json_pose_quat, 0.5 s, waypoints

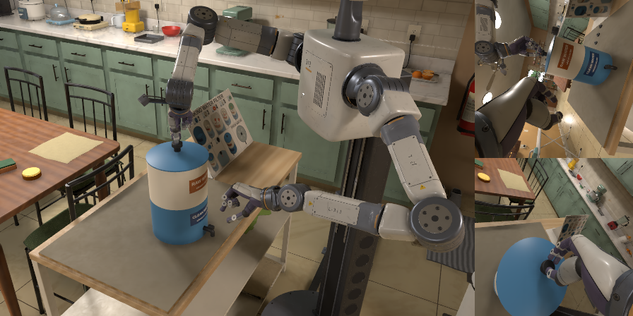R 515 -169 1175, -1 0 -100, -15 -99 1, 15, tips 16 33 123, 24 63 125, 6 61 125, -10 40 66, -21 39 60. L 436 139 1080, 65 -17 -74, -16 92 -35, 13, tips 15 -28 124, 15 -67 126, 6 -44 74, -10 -40 66, -22 -39 59. Base. Camera 722 1020 1776, -29 -82 -49, -95 32 3
{"right": {"position": [0.515, -0.169, 1.175], "rotation": [0.002, 0.997, -0.078, -0.002], "gripper": 0.015, "thumb": [0.016, 0.033, 0.123], "index": [0.024, 0.063, 0.125], "middle": [0.006, 0.061, 0.125], "ring": [-0.010, 0.040, 0.066], "little": [-0.021, 0.039, 0.060]}, "left": {"position": [0.436, 0.139, 1.080], "rotation": [0.329, -0.139, 0.923, -0.140], "gripper": 0.013, "thumb": [0.015, -0.028, 0.124], "index": [0.015, -0.067, 0.126], "middle": [0.006, -0.044, 0.074], "ring": [-0.010, -0.040, 0.066], "little": [-0.022, -0.039, 0.059]}, "base": [0.000, 0.000, 0.000]}

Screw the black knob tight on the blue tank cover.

{"right": {"position": [0.515, -0.169, 1.177], "rotation": [0.001, 0.915, 0.403, 0.000], "gripper": 0.014, "thumb": [0.015, 0.032, 0.125], "index": [0.024, 0.061, 0.126]}, "left": {"position": [0.436, 0.138, 1.081], "rotation": [0.329, -0.140, 0.924, -0.139], "index": [0.015, -0.067, 0.125], "middle": [0.006, -0.044, 0.073], "little": [-0.021, -0.039, 0.059]}}
